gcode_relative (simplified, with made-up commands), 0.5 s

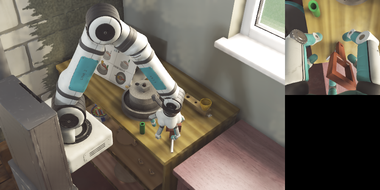R 419 -147 102, 16 27 -95, 50 -85 -16, 83, tips 0 -49 147, 46 -15 147, 29 39 146, -30 41 147, -46 -15 147. Base. Camera -381 -832 1199, 53 54 -66, 72 -70 0

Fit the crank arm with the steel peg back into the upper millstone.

G91 G1 X4.3 Y-6.8 Z10.0 A0.0 B0.0 C0.0 S97.6
M100 (thumb) 0.0 -3.6 0.0
M100 (index) 4.1 -1.2 0.0
M100 (middle) 2.0 3.3 0.0
M100 (ring) -1.9 1.9 0.0
M100 (little) -3.9 -2.0 0.0
